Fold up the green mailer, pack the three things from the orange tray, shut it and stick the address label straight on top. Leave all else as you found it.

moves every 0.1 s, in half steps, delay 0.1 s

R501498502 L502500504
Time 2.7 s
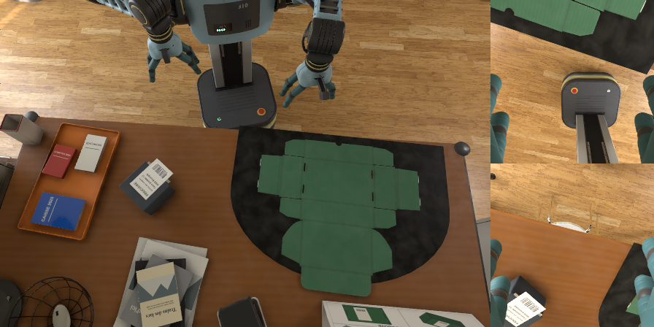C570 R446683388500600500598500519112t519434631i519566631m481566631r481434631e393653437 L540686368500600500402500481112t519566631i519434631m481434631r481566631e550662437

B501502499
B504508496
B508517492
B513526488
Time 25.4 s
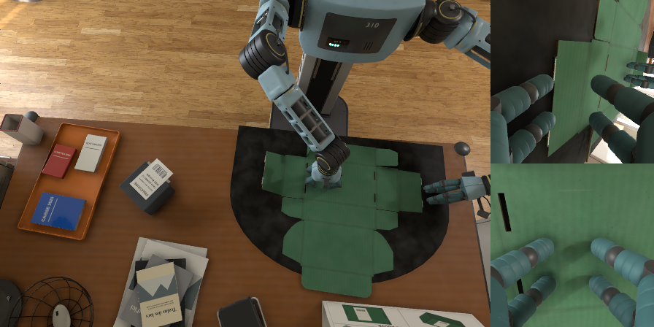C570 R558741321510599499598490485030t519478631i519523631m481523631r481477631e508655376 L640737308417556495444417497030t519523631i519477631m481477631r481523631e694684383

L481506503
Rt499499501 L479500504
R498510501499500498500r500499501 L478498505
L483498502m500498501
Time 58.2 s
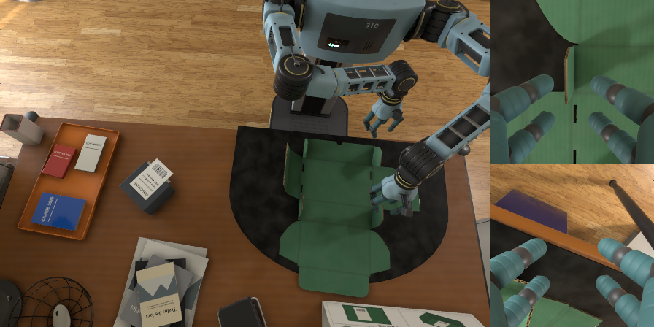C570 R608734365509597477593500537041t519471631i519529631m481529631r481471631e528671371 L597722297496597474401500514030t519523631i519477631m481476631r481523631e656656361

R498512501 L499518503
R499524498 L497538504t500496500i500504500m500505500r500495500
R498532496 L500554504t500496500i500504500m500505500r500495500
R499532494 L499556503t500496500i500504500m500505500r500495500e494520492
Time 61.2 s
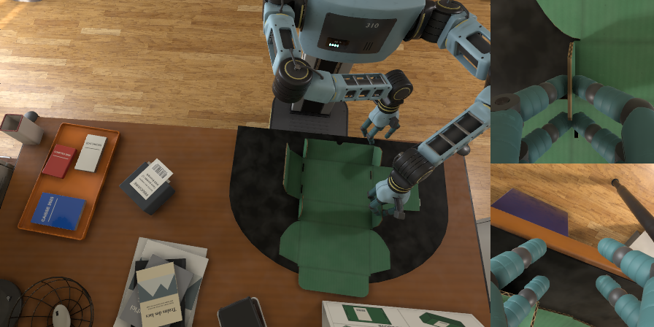C570 R607740361509597477593500537041t519471631i519529631m481529631r481471631e527674371 L597732297496597474401500514000t519505630i519493630m481492630r481507630e655659359

Lm500489502r500511502
Lm500488501r500511501
Lm500488501r500511501
hold
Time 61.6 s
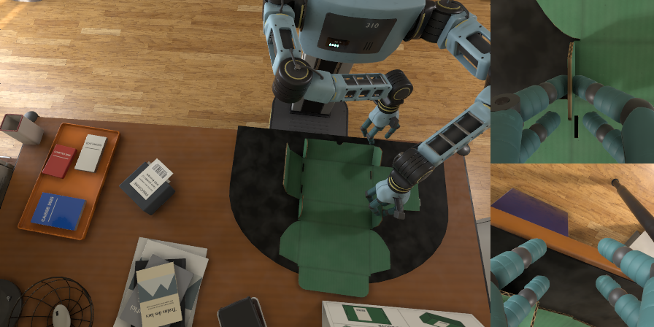C570 R607740361509597477593500537041t519471631i519529631m481529631r481471631e527674371 L597732297496597475401500514000t519505630i519493630m481480631r481519631e655659359

hold
hold
hold
R496492488495500498500
R495484476491500496500 L498500501
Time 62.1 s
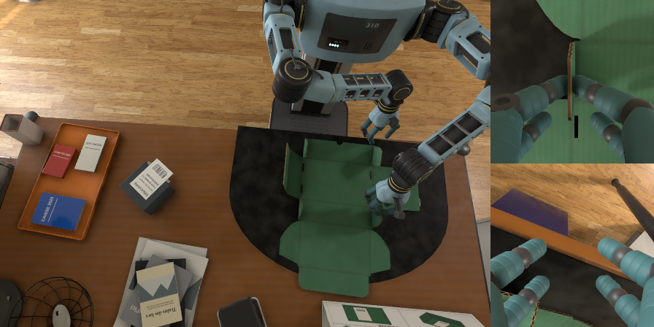C570 R607740361509597477593500537041t519471631i519529631m481529631r481471631e527674371 L597732297496597474401500514000t519505630i519493630m481473631r481525631e655659359

R493474463483500493500
R491468460479500490500 L499502503
R490470454474500489500
R490474449472500489500r500496501
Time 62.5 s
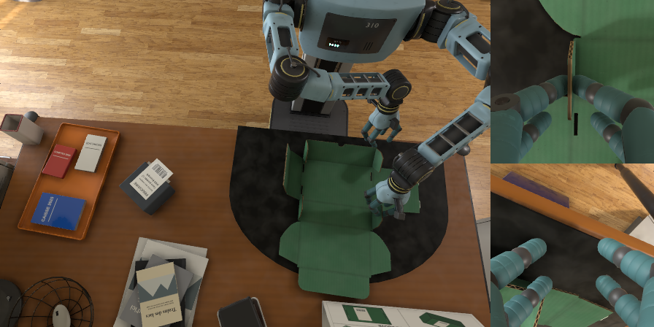C570 R607737356512595470593500537041t519471631i519529631m481529631r481474630e525672371 L597732297496597474401500514000t519505630i519493630m481473631r481525632e655659359

R492484448475500490500 L501500511
R492492453480500492500r500493502 L501498520
R493496463r500492502 L504494529
R495498478492500497500r500492502 L503494537
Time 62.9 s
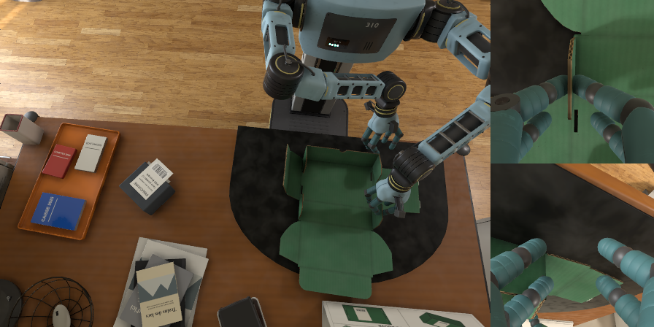C570 R605733347518588456593500537041t519471631i519529631m481529631r481474630e521670371 L597732298496596474401500514000t519505630i519493630m481473631r481525632e656659360

Rr500492501 L505494540
Rr500492501 L504496543
L505498545
Rr500490502 L506504546
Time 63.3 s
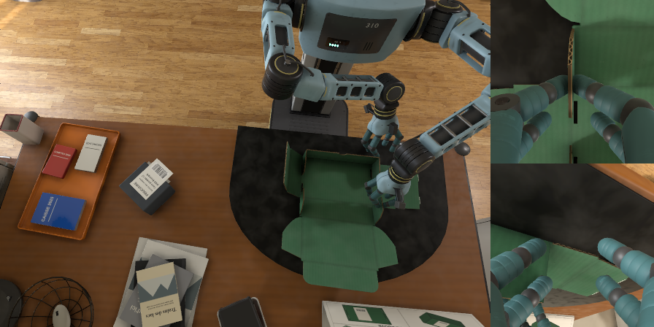C570 R605733345518587454593500537041t519471631i519529631m481529631r481474630e520670371 L598731304496596473401500514000t519505630i519493630m481473631r481525632e659657361

L505510545
Rr500489502 L506516544
L506520542
Rr500489501 L505526540
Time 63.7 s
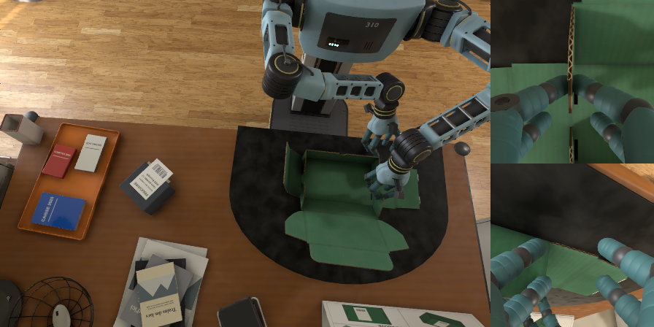C570 R605733346518587454593500537041t519471631i519529631m481529631r481473631e520670371 L598732310496596473401500514000t519505630i519493630m481473631r481525632e663656363

Rr500488501 L505530536
L503534532
Rr500489501 L504538529
L504538525
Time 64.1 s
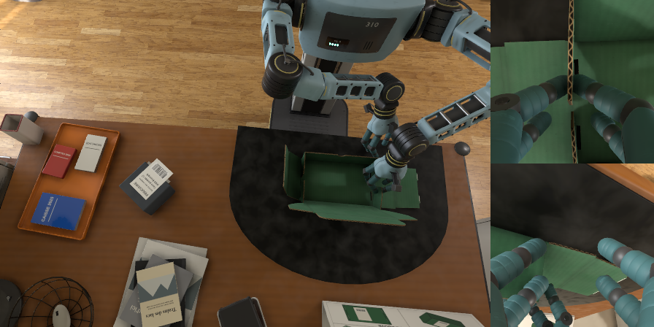C570 R605733345518587454593500537041t519471631i519529631m481529631r481470631e520670371 L599735315496596473401500514000t519505630i519493630m481473631r481525632e665656364

L503530519
Rr500493501
Rr500494500
Rr500495500
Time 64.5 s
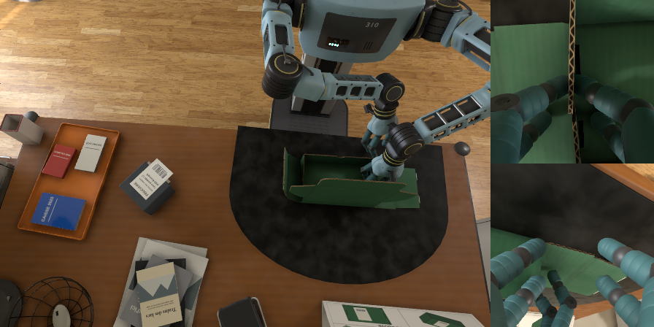C570 R605733345518587454593500537041t519471631i519529631m481529631r481468632e520670371 L599739318496596473401500514000t519505630i519493630m481473631r481525632e665657364

Rr500496500
Rr500497501 Lm500508500r500492500
Lm500514497r500484496
Rr500498501 Lm500517495r500483495
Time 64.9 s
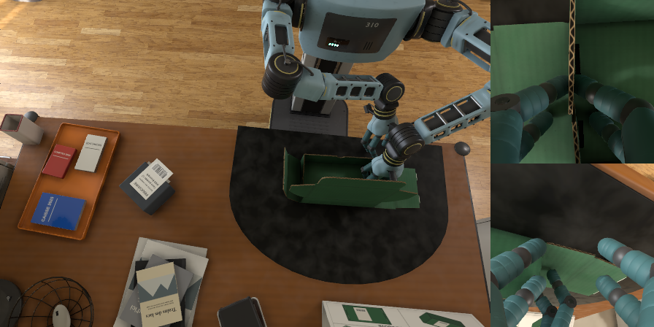C570 R605733345518587454593500537041t519471631i519529631m481529631r481468631e520670371 L599739318496596473401500514000t519505630i519493630m481477631r481521631e665658364

Lm500516494r500484494
Rr500498500 Lm500516493r500485493
Rr500498500 Lm500515492r500485492
Rr500498500 Lm500515492r500485492
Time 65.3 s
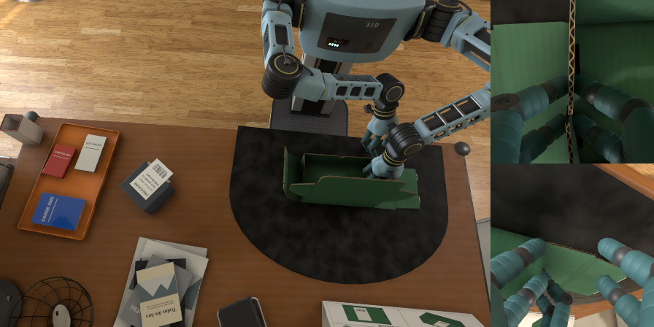C570 R605733345518587454593500537041t519471631i519529631m481529631r481469631e520670371 L599739318496596473401500514000t519505630i519493630m481492627r481506627e665658364

Rr500498500
hold
hold
R466474544519496506500
R431448580537496511500
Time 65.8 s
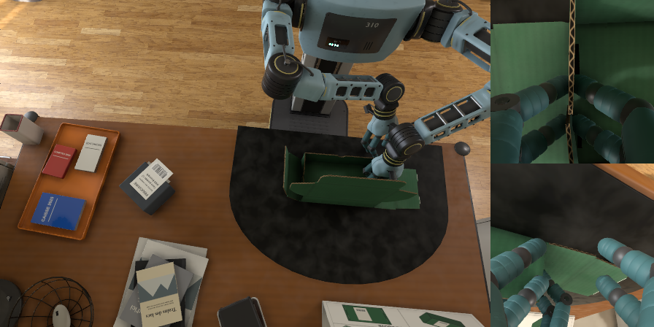C570 R605733345518587454593500537041t519471631i519529631m481529631r481470631e520670371 L599739318496596473401500514000t519505630i519493630m481492627r481506627e665657364

R387426586546506506500r500501500e395468519 L500506504
R359420558546520497500e364476533 Le496498500
R342418529545532491500r500502500
R334420512544538485500 L500508504
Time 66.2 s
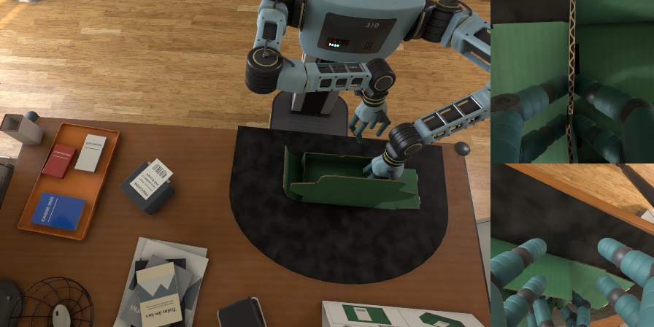C570 R589723357515595473594495534041t519471631i519529631m481529631r481469631e505665374 L599739318496596473401500514000t519505630i519493630m481492626r481506627e665657364

R327428496538538478500
R325440479532536470500
R324454462522532460500 L502508504
R324464448515528454500 L502510504
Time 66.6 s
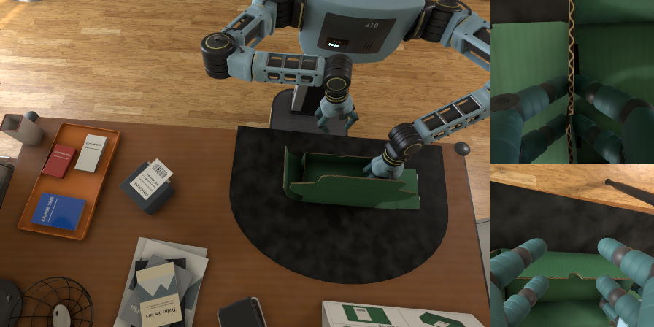C570 R561710357524597490597477510041t519471631i519529631m481529631r481470631e477668388 L599739318496596473401500514000t519505630i519493630m481492626r481506627e665657364

R323474442510526450500
R324484437509526446500
R332508430503520440500
R348534420498514434500
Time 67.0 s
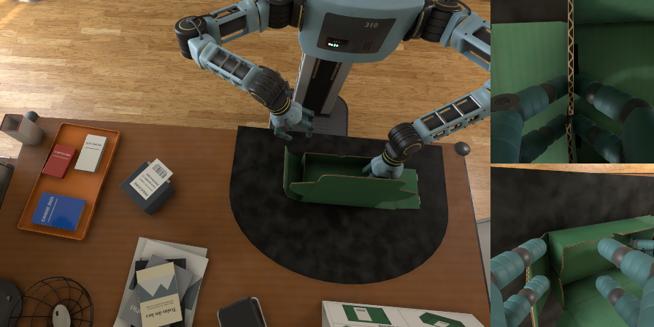C570 R531704348550586492586450492041t519471631i519529631m481529631r481470631e459676411 L599739318496596473401500514000t519505630i519493630m481492626r481506627e665657364

R388566407492506430500 L504512503
R432586400488502432500
R470572423490500454500
R493542459495502476500
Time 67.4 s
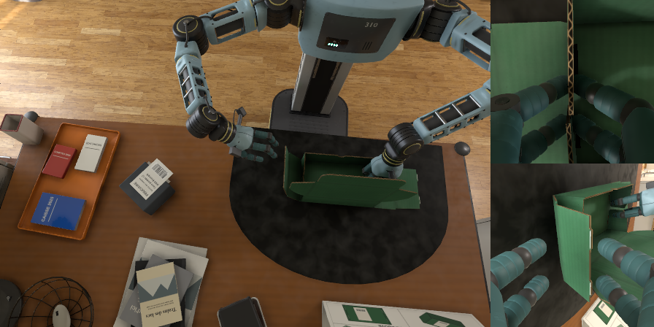C570 R512710335577563488562423489041t519471631i519529631m481529631r481470631e457684415 L599739318496596473401500514000t519505630i519493630m481492626r481506627e665657364

R503512487
hold
hold
hold
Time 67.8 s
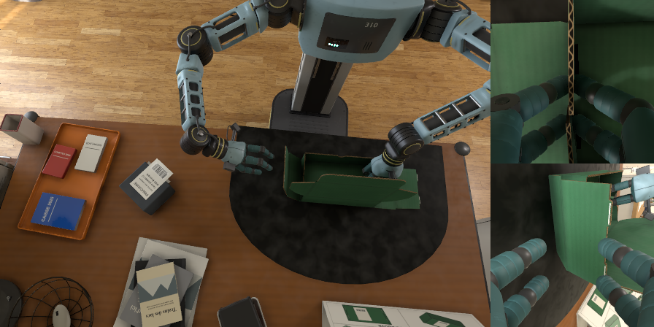C570 R509717327586550486549413492041t519471631i519529631m481529631r481470631e459688412 L599740318496596473401500514000t519505630i519493630m481492626r481506627e665657364

hold
R504498500
R505498497
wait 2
R504500500
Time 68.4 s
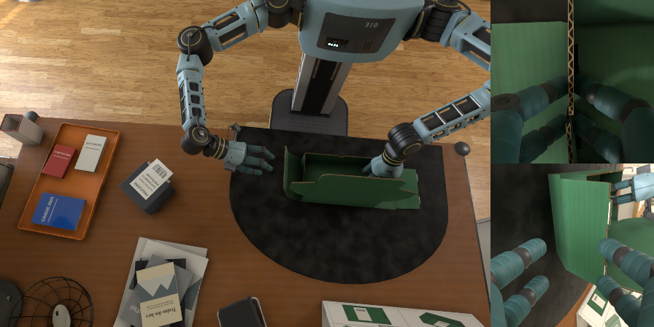C570 R510717327585550486549413492041t519471631i519529631m481529631r481470631e459688411 L599740318496596473401500514000t519505630i519493630m481492626r481506627e665657364

Re500492496
hold
R509510500498498501500
R530544501496490500500
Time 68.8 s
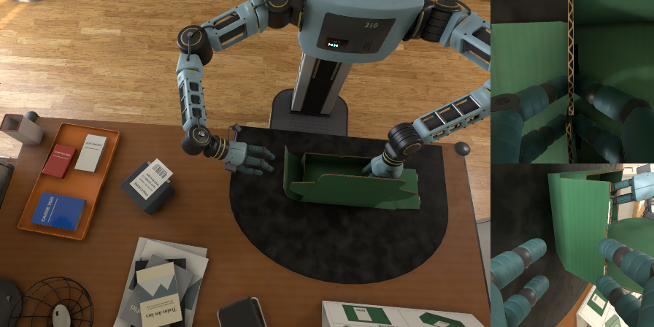C570 R510717327585550486549413492041t519471631i519529631m481529631r481470631e459687411 L599740318496596473401500514000t519505630i519493630m481492626r481506627e665657364

R555568499491486500500
R580564498489488496500
R594538495487494493500
R601514496487498491500
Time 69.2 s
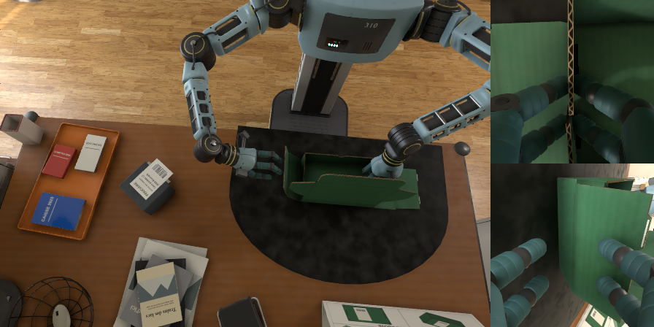C570 R519727326587548489549413499041t519471631i519529631m481529631r481470631e461691408 L599740318496596473401500514000t519505630i519493630m481492626r481506627e665657364

R599498497483498493500
R591486499479500499500
R579480500477502512500
R562486502474506529500
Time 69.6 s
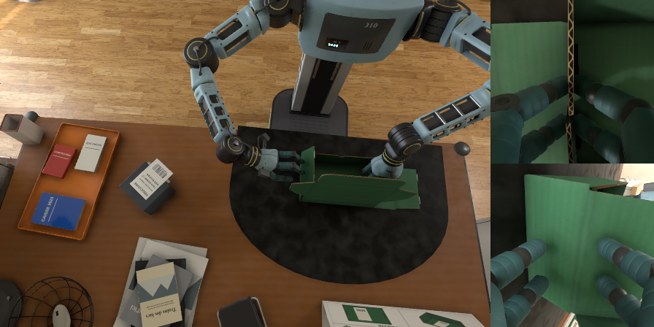C570 R536727326588545485546412509040t519471631i519528631m481529631r481470631e463693406 L599740318496596473401500514000t519505630i519493630m481492626r481506627e665657364

R547494505475510544500i500502501
R534502505480514553500
R526506503485516555500
R521508501490518556500
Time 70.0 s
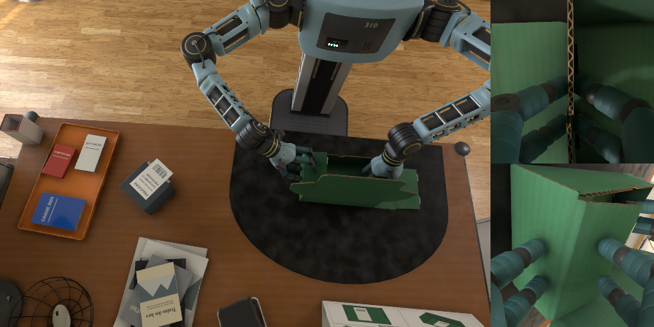C570 R543726326574562473567428516042t519471631i519530631m481529631r481470631e462688406 L599739318496596473401500514000t519505630i519493630m481492626r481506627e665657364

R520512499493520557500r500501500
R519514497496522558500
R518516495496522558500
R517516494498524557500
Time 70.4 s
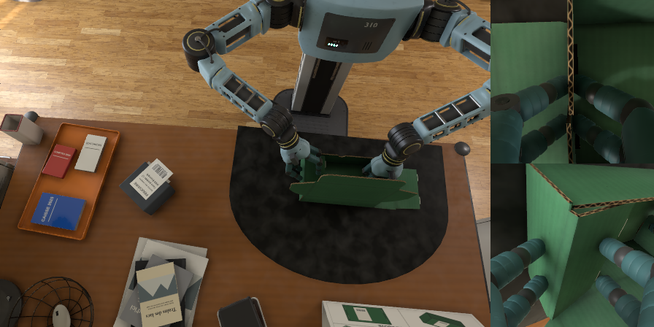C570 R545728326546581464588454510043t519471631i519530631m481529631r481470631e465680400 L599739318496596473401500514000t519505630i519493630m481492626r481506627e665657364

R515518495498524557500r500502500
R512522494499526556500i500499500r500502499
R510522493501524551500e577472434
R506514495502516535500i500498500r500503499e556478456
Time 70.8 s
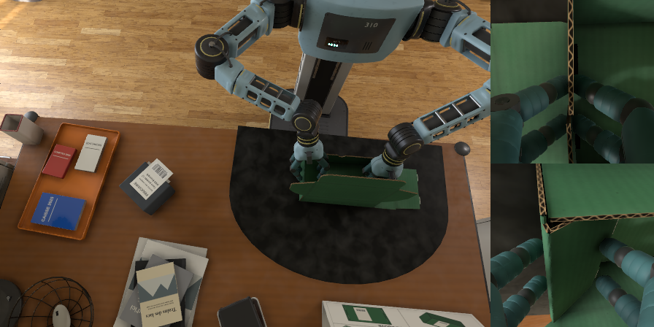C570 R546731325512590459599486497044t519470631i519530631m481529631r481470631e474674390 L599739318496596473401500514000t519505630i519493630m481492626r481506627e665657364

hold
hold
Rr500504500
Rt500502499i500498500
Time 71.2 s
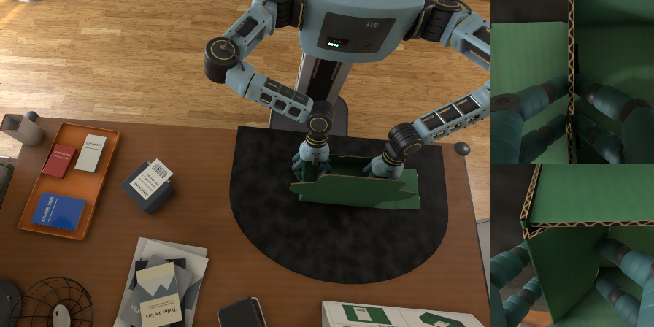C570 R546732324500591459600496492044t519470631i519530631m481529631r481470631e481671384 L599739318496596473401500514000t519505630i519493630m481492626r481506627e665657364

R500504500t500501499i500499500m500496500r500501500
R496506497504500500500r500499500
R492510497508500498500t500500501m500496500
R487512496510500497500m500496500
R485512497509500495500t500499500m500496500
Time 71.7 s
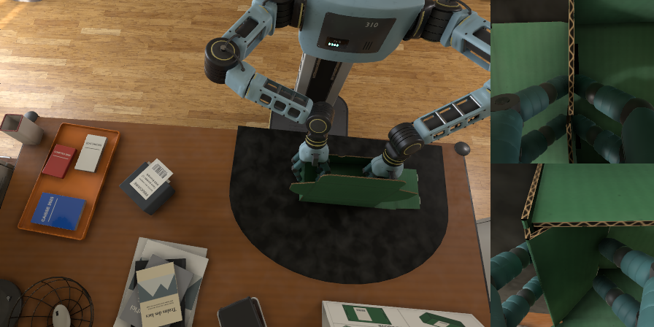C570 R546733324500592460600496493043t519470631i519529631m481526631r481470631e481671384 L599739318496596473401500514000t519505630i519493630m481492626r481506627e665657364

R485512497507500496500m500496500
R487510496507500496500i500499500m500496501
R487510496508498498500i500499500m500496500
R489510496508498498500t500501500i500497500m500498500r500502500
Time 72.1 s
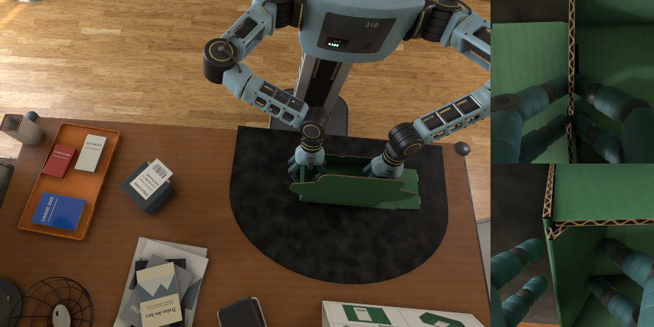C570 R544735324503594465600494492045t519469631i519530631m481522631r481469631e479672385 L599739318496596473401500514000t519505630i519493630m481492626r481506627e665657364

Rt500506499i500490498m500492497r500509498
R497504499504500498500
R500500500t500506499i500490497m500491497r500509498
Rt500504499i500491498m500490497r500506499
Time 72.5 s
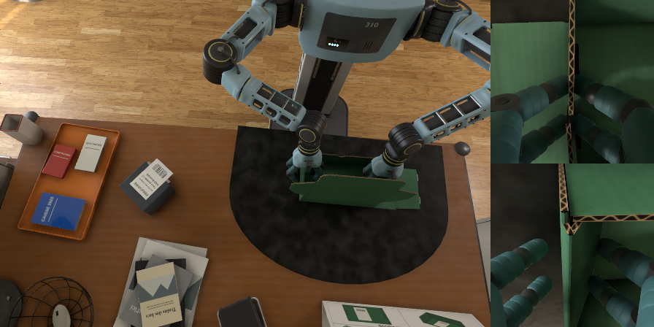C570 R543736323504595468600493493036t519474630i519526631m481520630r481475630e479673385 L599739318496596473401500514000t519505630i519493630m481492626r481506627e665657364

R498498501499500498500t500504499i500490497m500490497r500506499
Rt500506499i500487497m500486496r500508498
R498498501t500506499i500486496m500485495r500508498
Rt500506499i500486496m500485495r500509498
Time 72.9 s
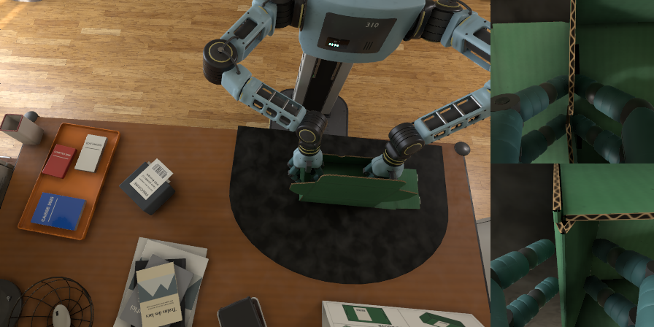C570 R543736323505595469599492493027t519479629i519522630m481517630r481482629e479673386 L599739318496596473401500514000t519505630i519493630m481492626r481506627e665657364

Ri500486496m500485495r500510497
R498498501500500500500t500505499i500486496m500484494r500511497
Ri500485495m500483493r500513496
Rt500506498i500484494m500482492r500514495
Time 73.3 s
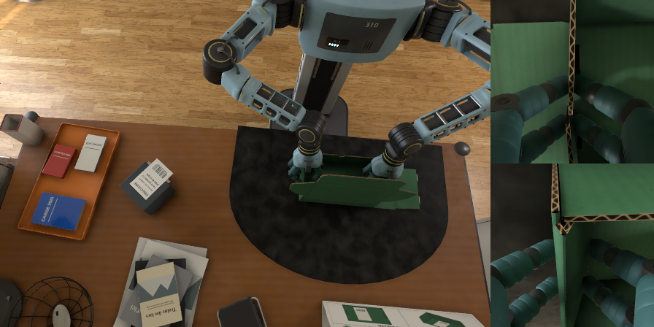C570 R543736323506595468599492493021t519482629i519519630m481514630r481482629e479673386 L599739318496596473401500514000t519505630i519493630m481492626r481506627e665657364

Rt500507497i500484493m500481491r500515494
Ri500483493m500480491r500516494
Rt500508497i500482492m500479490r500517493
Rt500508497i500481492m500478489r500518493
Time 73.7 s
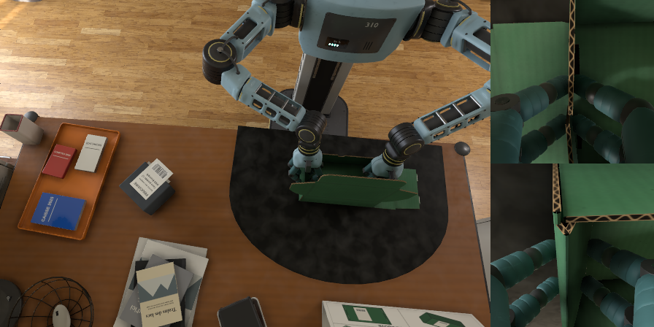C570 R543736323506595469599492493019t519483628i519518630m481514630r481483629e479673386 L599739318496596473401500514000t519505630i519493630m481492626r481506627e665657364

Rt500509497i500480491m500477488r500519492
Rt500510496i500479490m500476487r500520491
Ri500478490m500475486r500521490
Rt500511496i500477489m500474486r500522490
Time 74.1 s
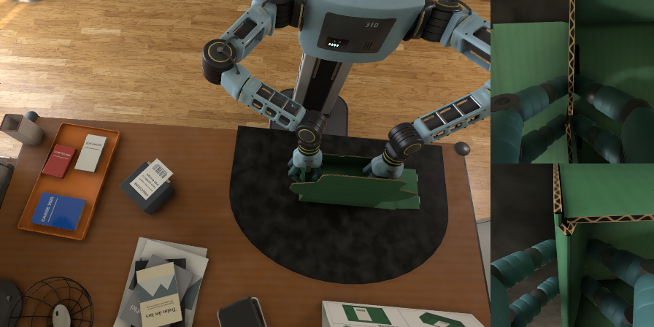C570 R543736323506595468599492493018t519483628i519517629m481513630r481484629e479673386 L599739318496596473401500514000t519505630i519493630m481492626r481506627e665657364

Rt500511496m500473485r500523490
Rt500512496i500476488m500472484r500523489
Rt500512495i500475487m500472483r500524488
Rt500513495i500474486m500471482r500525487
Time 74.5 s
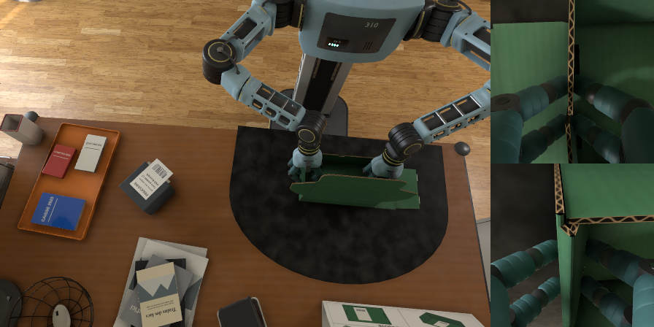C570 R543736323505595468599492493016t518484628i519516629m481512630r481485628e479673386 L599739318496596473401500514000t519505630i519493630m481492626r481506627e665657364

Rt500514494m500470480r500526486
Ri500473485m500469480r500527486
R498498501t500514494i500472484m500468479r500527485
Rt500515494i500471483m500467478r500528485
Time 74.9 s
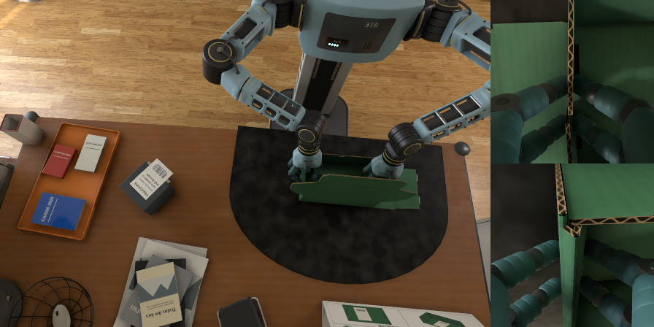C570 R543736323505595468599492493014t518485627i519515629m481512630r481485628e479673386 L599739318496596473401500514000t519505630i519493630m481492626r481506627e665657364

Rt500515493i500471482m500467476r500528483
Rt500515493i500470481m500466475r500529483
Rt500516493i500469480m500465474r500529483
R501500502i500469479m500464473r500529482
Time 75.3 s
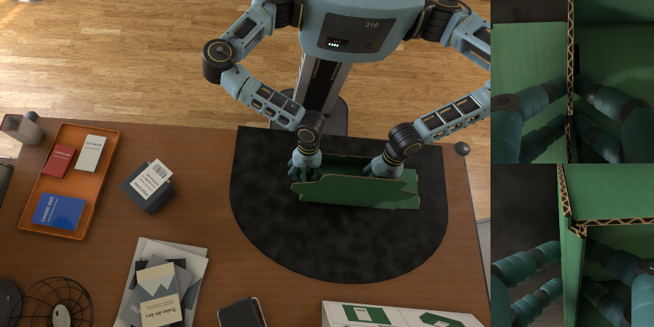C570 R542736323505595468599492493011t518487627i519514629m481512629r481487627e479673386 L599739318496596473401500514000t519505630i519493630m481492626r481506627e665657364

hold
hold
hold
hold
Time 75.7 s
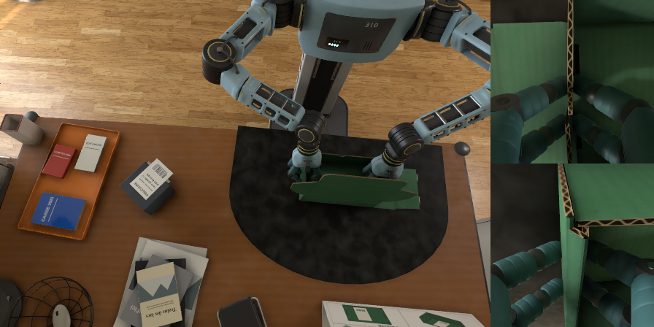C570 R542736323505595468599492493010t518487627i519514629m481511629r481487627e479673386 L599739318496596473401500514000t519505630i519493630m481492626r481506627e665657364

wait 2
R503506501501504511500t501511496i500474484m500469478r500524488
R504512500503508523500t501508497i500478487m500472482r500520491
R504516500503512532500t500506498i500481489m500475484r500517493
R504514500503512532500t500505499i500483492m500477487r500516494
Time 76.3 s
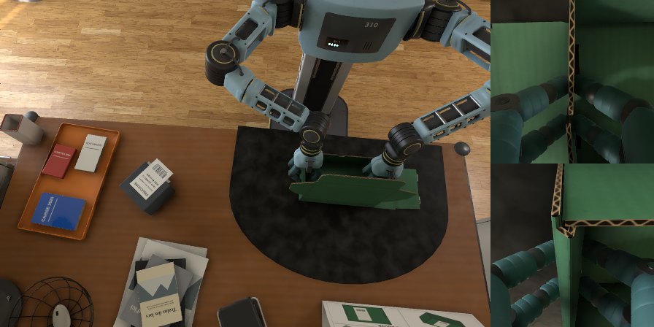C570 R542737323497595469600500491011t519486627i519513628m481511629r481486627e481673384 L599739318496596473401500514000t519505630i519493630m481492626r481506627e665657364

R503514501503508523500t500505499i500486493m500479488r500515494
Ri500489495m500481490r500514494
Rt500506498i500491496m500483491
R498512501i500492497m500484492
